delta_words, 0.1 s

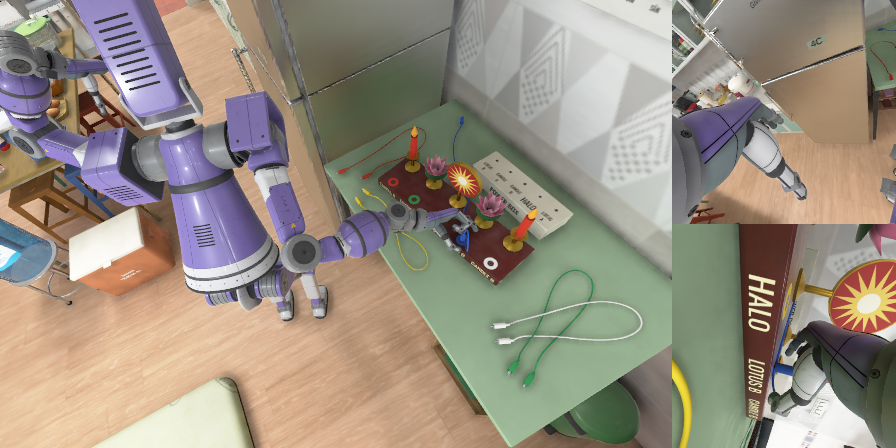R 235 874 427, 67 39 -63, 71 -6 71, 43, tips 14 7 120, 15 87 121, 6 43 74, -10 40 66. L -712 495 771, 0 100 0, -51 0 -86, 96, tips 15 12 123, 21 -106 124, 4 -106 125, -13 -107 122. Base. Camera 924, -14 85 50, 99 17 0

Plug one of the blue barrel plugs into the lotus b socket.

R right 0 open 1t501500500i500499499m500500499r500500500 B500500500
